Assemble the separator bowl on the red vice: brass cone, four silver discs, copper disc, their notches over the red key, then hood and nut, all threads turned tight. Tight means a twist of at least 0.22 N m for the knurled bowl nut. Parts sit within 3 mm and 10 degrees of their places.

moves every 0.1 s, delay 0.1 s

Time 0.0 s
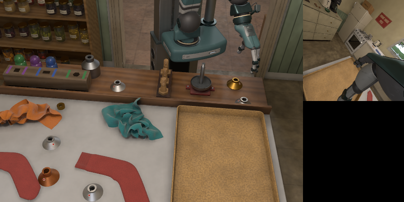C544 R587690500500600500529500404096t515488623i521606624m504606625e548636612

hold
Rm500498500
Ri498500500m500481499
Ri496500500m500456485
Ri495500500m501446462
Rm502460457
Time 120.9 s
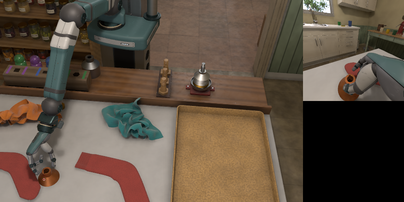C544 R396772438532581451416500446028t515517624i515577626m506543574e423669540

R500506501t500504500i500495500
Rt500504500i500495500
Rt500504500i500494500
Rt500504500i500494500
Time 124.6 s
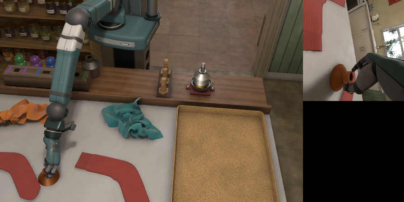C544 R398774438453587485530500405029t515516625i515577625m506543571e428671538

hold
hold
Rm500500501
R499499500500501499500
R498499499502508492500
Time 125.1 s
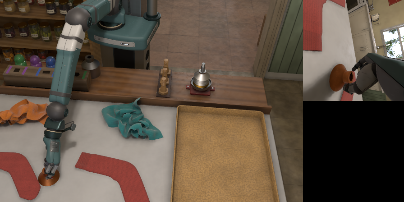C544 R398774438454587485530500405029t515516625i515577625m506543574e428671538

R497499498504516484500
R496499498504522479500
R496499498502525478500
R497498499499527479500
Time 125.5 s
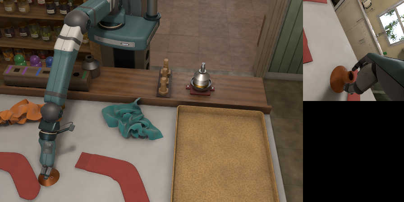C544 R397774438477597500500500400029t515516625i515577625m506543574e426674538

R497499500497528479500
R496500501496528480500
R495500501494528481500
R496500502491528482500
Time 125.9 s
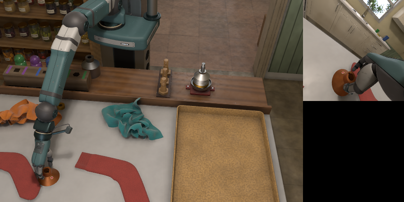C544 R397774438503600499465500406029t515516625i515577625m506543574e425675538

R497500503489527482500
R498501504487526483500
R498501503486524484500
R498501503487519487500
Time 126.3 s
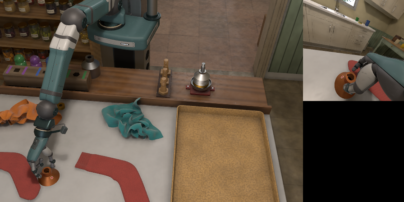C544 R396774438525594476431499427029t515516625i515577625m506543574e424672539

R498501503490513491500
R499501502494507495500
hold
hold
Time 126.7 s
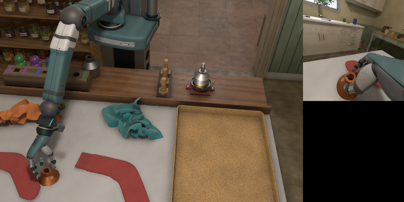C544 R396774438530586460420500440029t515516625i515577625m506543574e423670540

hold
R500500501t500505500i500495500
hold
Rt500505500i500495500
Rt500505500i500495500
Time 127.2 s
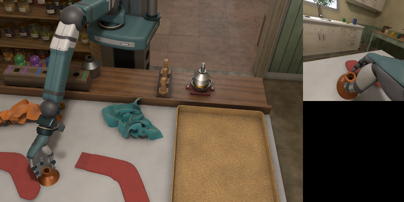C544 R396774439530587460420500440023t515520625i515573625m506543574e423670540

Rt500505500i500495500
Rt500505500i500495500
Rt500502500i500495500
Rt500503499i500496499m500500499
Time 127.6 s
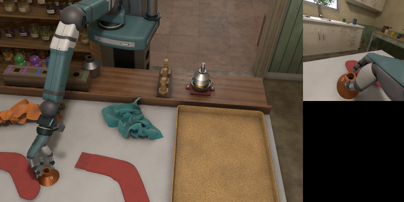C544 R396774439530587460420500440017t515524625i515568626m506543574e423670540

Rt500506498i500495498m500500497
R500500500501499501500
R500499499506493505500t501507499i501494499m500500497
R501498498512486510500m500500497
R502498497514481513500m500500497
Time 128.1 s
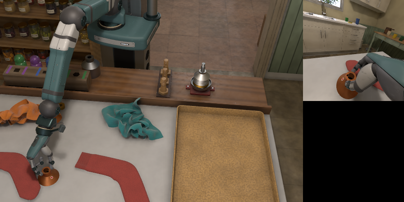C544 R396774439527592471427500432016t515525624i515568625m506543570e423671540

R502498497513478515500
R502499497511477515500m500501498
R503499497509477515500
R503499498508477515500
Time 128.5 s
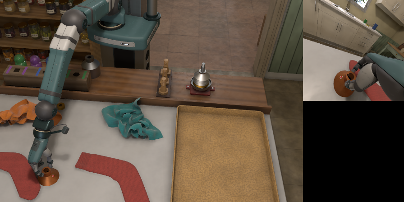C544 R396774438511599494453500412016t515525624i515568625m506544567e424674539

R504500499506476516500
R504500499505476516500
R503500499503476517500
R503500500502477517500
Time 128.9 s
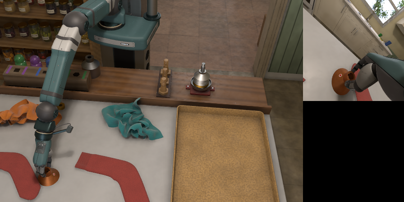C544 R397774438487599501487500401016t515525624i515568625m506544567e426674538

R504501501500477518500
R504501502499478519500
R504501502498479519500
R503501502497483516500
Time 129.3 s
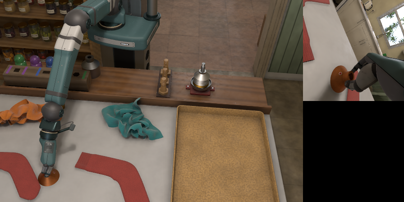C544 R397774438465593494516500401016t516525625i515568625m506544567e427672538

R502501502497488513500
R501500501498493507500
R500500500
hold
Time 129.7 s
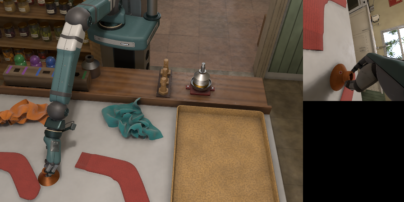C544 R398774438452586484532500405016t516525625i515568625m506544567e428670538

hold
Rt499505499i500495499m500500499
Rt500502500i500498500m500500499
Rt500499500i500501500m500500501
Rt500497500i500503500m500500501
Rt500495500i500505500
Rt500492500i500508500m500499503
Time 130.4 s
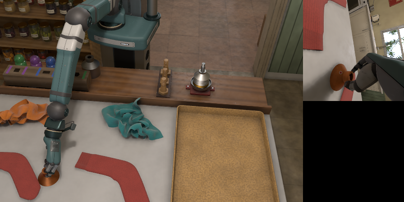C544 R398774438452587484531500405019t515523625i515570626m507544567e428670538

Rt500494500i500506500m500499505
Rm500500505
hold
Rm500500502
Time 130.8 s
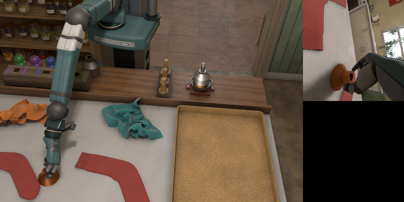C544 R398774438452587484531500405029t515516625i515577626m506544572e428670538

hold
hold
R500500500500501499500
R499499499502508492500
R497499498504516484500
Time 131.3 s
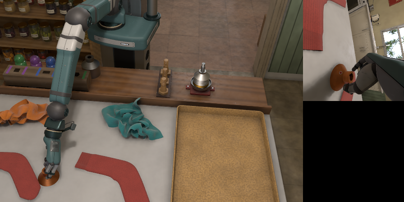C544 R398774438456589487527500404030t515516625i515577626m506543574e428671538

R496498498504522479500
R496499499502526478500
R496499499500527478500
R496499500498528479500
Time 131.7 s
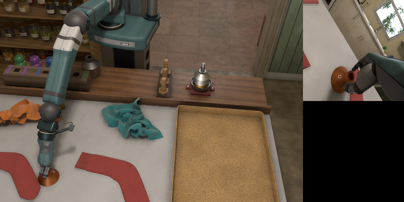C544 R397774438481598501496500400030t515516625i515577626m506543574e426673538

R496500501495528480500
R496500501493528481500
R496500502492528482500
R497501503490527482500
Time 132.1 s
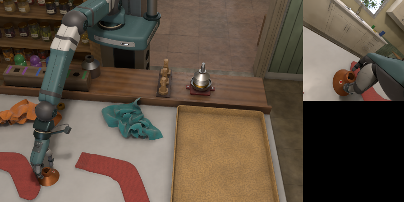C544 R396774438513599493451500413030t515516625i515577626m506543574e424673539

R497501503487526482500
R497501504485525483500
R498501504487519487500
R499501503490513491500
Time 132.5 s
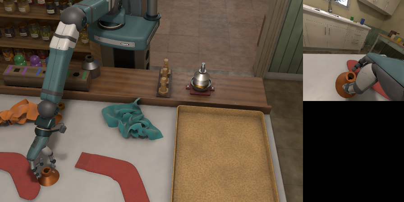C544 R396774439528590467424500435030t515516625i515577626m506543574e423670540

R499500501494507495500
hold
R500500500
hold
Rt500506500i500494500
hold
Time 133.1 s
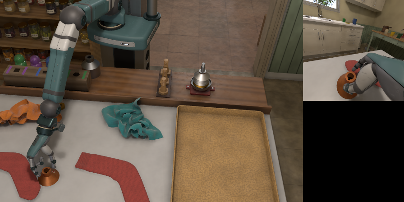C544 R396774439530587460420500440030t515516625i515577626m506543574e423670540

R499500499t500506500i500494500
Rt500505500i500494500
Rt500505500i500494500
Rt500505500i500494500
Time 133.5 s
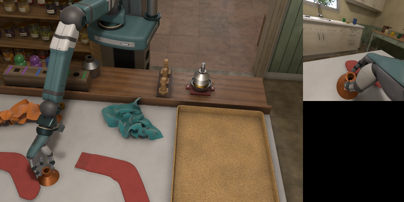C544 R396774438530587460420500440019t515523625i515569626m507543574e423670540

Rt500503499i500496499
Rt500506498i501493498m500500498
Rt500508498i501491498m500500497
Rt500510498i501491498m500500497
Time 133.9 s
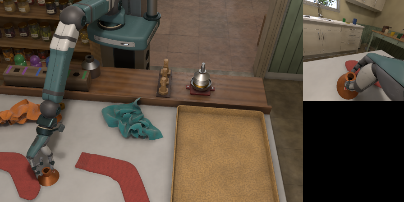C544 R396774439530587460420500440017t515524624i515568626m507544573e423670540

Rt501509498m500500497
Rm500500497
R500500500499501499500m500500497
R500500501496504497500
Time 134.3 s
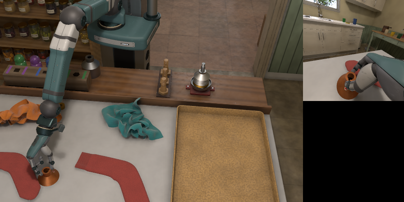C544 R396774438530586459420500440017t515524624i515567626m507544568e423670540

R500500502493506495500m500500497
R499497502495505496500
R500492501m500500497
R500483500
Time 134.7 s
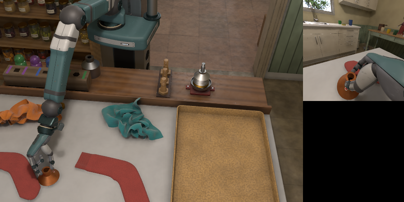C544 R396773439531582452416500446017t515524624i515567626m507544565e423670540

R500474500
R500462500m500501498
R500454500
R500447500
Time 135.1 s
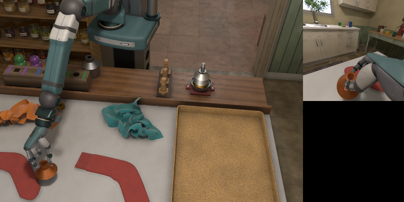C544 R396758439531582452416500446017t515524624i515567626m507544563e424658545

R500445500
R501449500
R501457500
R501468500
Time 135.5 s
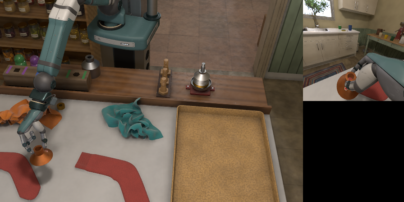C544 R396736439531582452416500446017t515524624i515567626m507545562e427646551

R500477500
R500489500
R500496499
hold
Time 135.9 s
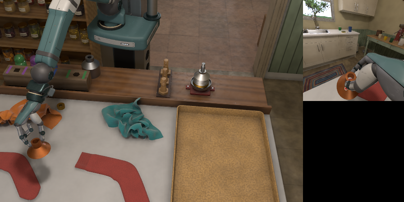C544 R396730439531582452416500445017t515524624i515567626m507545562e427643553

hold
hold
B496500505
B490500514
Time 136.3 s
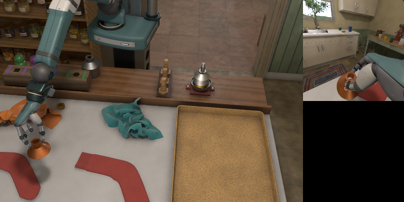C544 R396730439532582452416500445017t515524624i515567626m507545562e427643553

B482500525
R502498502 B475499535
B469499545
R501499501 B463498553
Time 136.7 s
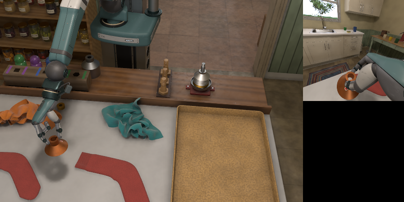C544 R415730443536582455421501439017t515524624i515567626m507545562e435643558

B457498560
R501499501 B452497566
B449497571
B446496576
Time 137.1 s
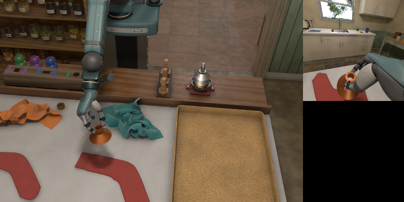C544 R455730457543582463434501425017t515524624i515567626m507545562e452643573

R500500500499500500500 B443496579
B442495581
B442495580
B442495579
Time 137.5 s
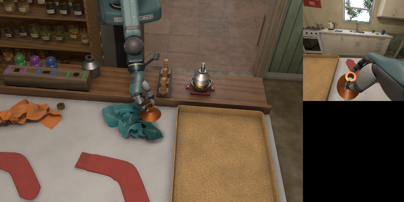C544 R502730486551582473454500411017t515524624i515567626m507545562e471643598

B444496575
B447496573
B450496569
B454497564
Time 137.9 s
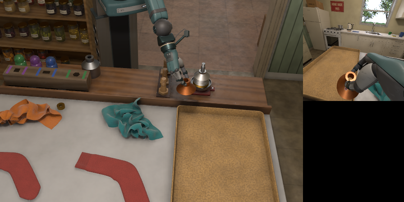C544 R538730524556582486475500403017t515524624i515567626m507545562e483643626

R499500500 B459497555
R499500499 B465498547
R500500499 B471498539
R500500499 B478499529
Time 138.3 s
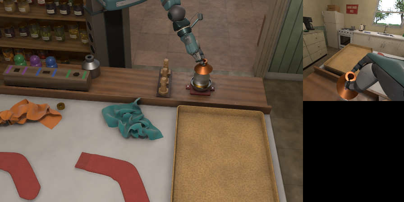C544 R559730558557582495492500400017t515524624i515567626m507545562e487643652

R500501499 B485499520
B493499510
R500501498
hold
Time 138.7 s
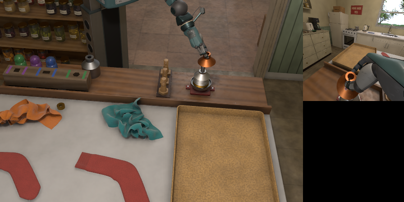C544 R562730565558582497496500400017t515524624i515567626m507545562e487643657

R500500500
hold
hold
hold
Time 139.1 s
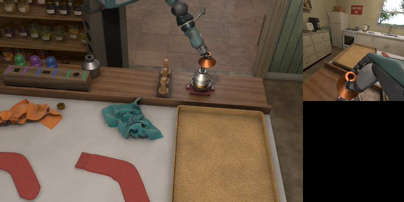C544 R562730565558582497496500400017t515524624i515567626m507545562e487643657

hold
hold
R498498502
R495497503
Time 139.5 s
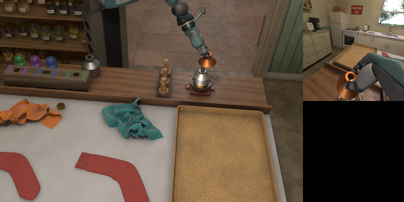C544 R563730565558582498496500400017t515524624i515567626m507545562e487643657

R493498504500501500500
R493501504
R496502502
R498501501
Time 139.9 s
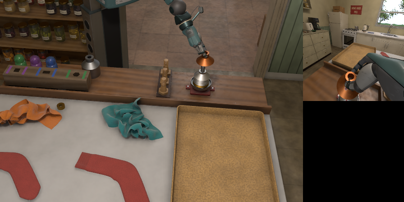C544 R560730567558582497495500400017t515524624i515567626m507545562e486641658

hold
hold
R500508500
R500515500
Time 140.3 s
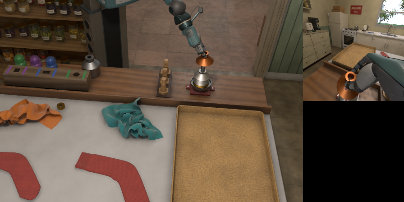C544 R560731567557582497495500400017t515524624i515567626m507545562e486642658

R500518500
R499516500
R499515500
R500513500
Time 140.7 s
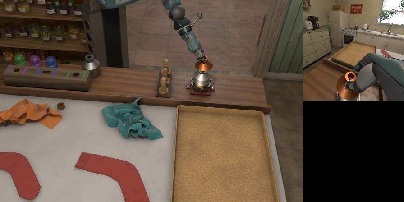C544 R560739567557582497495500400017t515524624i515567626m507545562e488645656

R500513500
R500512500
R500511500
R500511500
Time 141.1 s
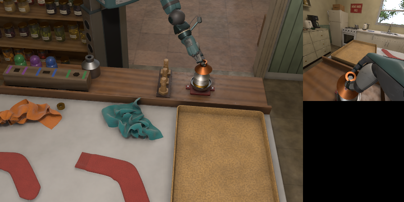C544 R560744567557582497495500400017t515524624i515567626m507545562e489648654

R500507500
R499503500
hold
hold
